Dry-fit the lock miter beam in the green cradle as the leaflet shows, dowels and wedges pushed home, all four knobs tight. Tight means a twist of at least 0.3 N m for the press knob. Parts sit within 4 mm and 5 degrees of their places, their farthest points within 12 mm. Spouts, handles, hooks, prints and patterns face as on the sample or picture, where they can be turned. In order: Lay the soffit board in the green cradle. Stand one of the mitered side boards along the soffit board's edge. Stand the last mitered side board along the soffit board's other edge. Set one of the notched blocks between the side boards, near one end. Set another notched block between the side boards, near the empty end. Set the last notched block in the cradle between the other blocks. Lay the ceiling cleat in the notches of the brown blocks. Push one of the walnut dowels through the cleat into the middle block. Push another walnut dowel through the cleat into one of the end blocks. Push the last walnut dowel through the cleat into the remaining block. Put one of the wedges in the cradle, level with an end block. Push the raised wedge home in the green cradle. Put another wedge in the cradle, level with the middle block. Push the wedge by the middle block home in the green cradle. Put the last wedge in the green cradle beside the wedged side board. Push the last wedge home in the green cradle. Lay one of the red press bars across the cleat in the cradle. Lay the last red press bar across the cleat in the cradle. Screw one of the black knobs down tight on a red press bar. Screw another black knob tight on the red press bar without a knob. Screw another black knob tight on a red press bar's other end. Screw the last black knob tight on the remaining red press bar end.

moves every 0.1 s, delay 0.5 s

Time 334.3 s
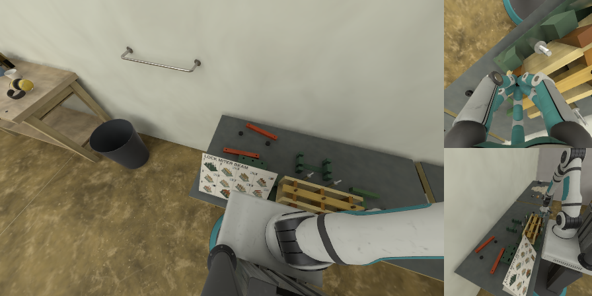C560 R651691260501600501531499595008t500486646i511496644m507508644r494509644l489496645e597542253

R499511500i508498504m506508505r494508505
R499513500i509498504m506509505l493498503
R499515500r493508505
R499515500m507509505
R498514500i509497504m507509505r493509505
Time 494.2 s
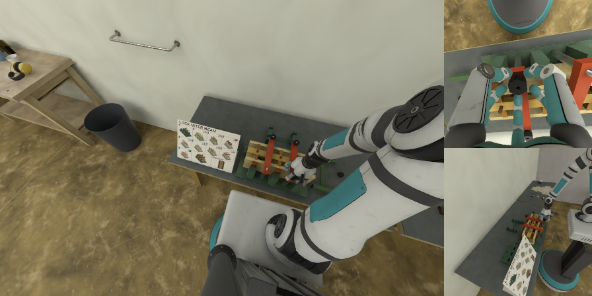C560 R590686316501600500464501593045t500470647i529491646m518525647r482525647l471490646e565534274

R501499499500447500500
R501500499499447500500
R501500499499447500500t500503500i498501500m498498500r502497500l502501500
R500499499500446501500t500506500i494502500m496495500r504495500l505502500
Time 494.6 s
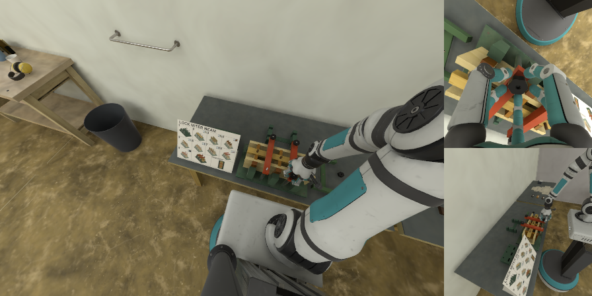C560 R590686315501600500408501540045t500470647i529491646m518525647r482525647l471490646e565534273

R500499499500453501500t500509500i491503500m494492500r506492500l508503500
R500499499500473500500t500505500i491503500m497495500r503495500l509503500
Ri495501500l504502500
Rt500503499i496501498m497496498r503496498l502501499
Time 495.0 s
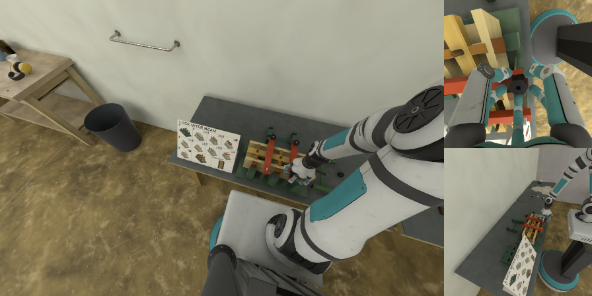C560 R590686316501600500407500464044t500470647i529491646m518525647r483524647l471490646e565534274

R500500499500500500500t500516492i480506488m487481488r514482488l518506489
R500500499500506500500t500526484i466511475m479470475r522471475l532511476
R500500499500526500500t500531478i460513467m475465466r526466466l539513468
R500500499501545500500t500530479m475466468r525467467l537512470
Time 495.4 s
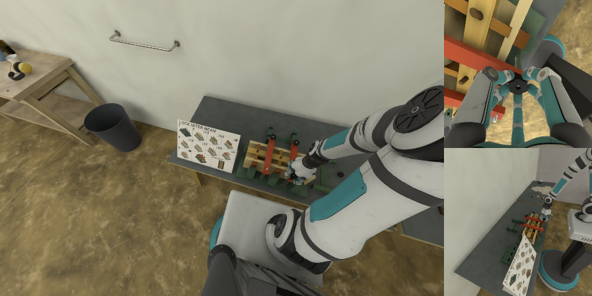C560 R590686316500600500431500428034t500475647i523493648m515521648r485520648l477493647e565534274

R500499499501552500500t500530480r525467468
R500499499501553500500i461511469l536512472
R500499499500554500500r526468469
R500499499500554500500
